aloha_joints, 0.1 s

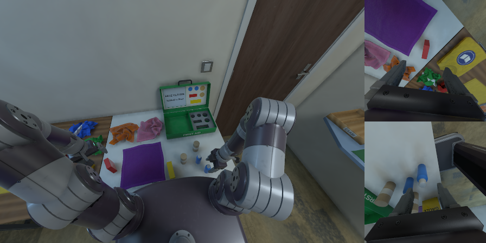R joints 28 -7 64 119 56 20 -168, 229 -207 127, 2 30 -95, -100 9 1, 60. L joints 39 15 6 130 5 19 -14, 325 392 245, 16 9 -98, -48 87 0, 94. Torso joints 729. Base. Head -9 52. Camera 16 -11 839, 61 -9 -78, -15 -99 0
[0.676, 0.260, 0.100, 2.263, 0.085, 0.339, -0.248, 1.00, 0.483, -0.131, 1.123, 2.079, 0.973, 0.345, -2.926, 0.64, 0.729, 0.000, 0.000, 0.000, -0.152, 0.900]

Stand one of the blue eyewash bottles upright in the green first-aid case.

[0.674, 0.260, 0.100, 2.263, 0.082, 0.339, -0.244, 1.00, 0.473, -0.119, 1.239, 1.971, 1.033, 0.334, -2.971, 0.64, 0.729, 0.000, 0.000, 0.000, -0.152, 0.899]
